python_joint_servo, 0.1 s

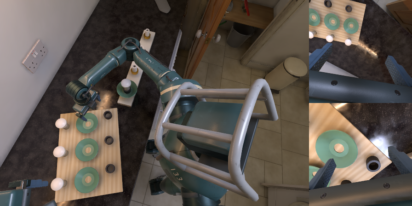R joints 79 59 -76 106 -94 96 80, 445 -280 91, 0 0 -100, -55 -84 0, 108. L joints 152 5 -135 51 -24 109 -148, 447 102 476, 0 0 -100, 0 100 0, 110. Torso joints 424. Base. Camera 227 49 903, -11 -38 -92, -99 12 7
right.servo_j([1.385, 1.025, -1.334, 1.859, -1.646, 1.673, 1.399])
right.gripper.move(0.108)
left.servo_j([2.655, 0.086, -2.350, 0.896, -0.424, 1.911, -2.582])
left.gripper.move(0.110)
torso.move(0.424)
base.move(0.000, 0.000, 0.000)

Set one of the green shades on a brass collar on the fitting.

right.servo_j([1.378, 0.880, -1.350, 1.745, -1.687, 1.653, 1.342])
left.servo_j([2.655, 0.087, -2.350, 0.897, -0.423, 1.911, -2.581])
